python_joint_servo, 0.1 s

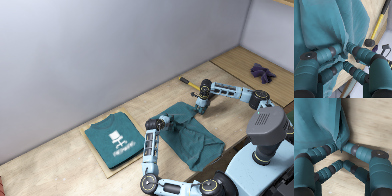R joints 81 37 -82 72 -92 89 -69, 565 -204 897, -4 10 -99, 24 -97 -10, 2, tips 19 -12 127, 19 6 125, -19 7 125, -19 -6 125. L joints 59 36 -54 88 -88 59 -22, 580 40 962, 25 -74 -62, 40 -51 76, 0, tips 19 9 129, 19 -6 128, -19 -5 127, -19 5 127. Torso joints 662. Base. Camera -96 610 2049, 61 -37 -71, -56 -83 -5
right.servo_j([1.419, 0.640, -1.427, 1.262, -1.604, 1.555, -1.204])
right.gripper.move(0.002)
right.move_thumb(0.019, -0.012, 0.127)
right.move_index(0.019, 0.006, 0.125)
right.move_middle(-0.019, 0.007, 0.125)
right.move_ring(-0.019, -0.006, 0.125)
left.servo_j([1.024, 0.633, -0.949, 1.538, -1.544, 1.036, -0.391])
left.gripper.move(0.000)
left.move_thumb(0.019, 0.009, 0.129)
left.move_index(0.019, -0.006, 0.128)
left.move_middle(-0.019, -0.005, 0.127)
left.move_ring(-0.019, 0.005, 0.127)
torso.move(0.662)
base.move(0.000, 0.000, 0.000)

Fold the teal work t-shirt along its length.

right.servo_j([1.418, 0.636, -1.427, 1.263, -1.605, 1.553, -1.199])
right.gripper.move(0.000)
right.move_thumb(0.019, -0.003, 0.125)
right.move_index(0.019, -0.005, 0.121)
right.move_middle(-0.019, -0.004, 0.121)
right.move_ring(-0.019, 0.005, 0.121)
left.move_thumb(0.019, -0.009, 0.119)
left.move_index(0.019, 0.020, 0.111)
left.move_middle(-0.019, 0.019, 0.112)
left.move_ring(-0.019, -0.019, 0.112)
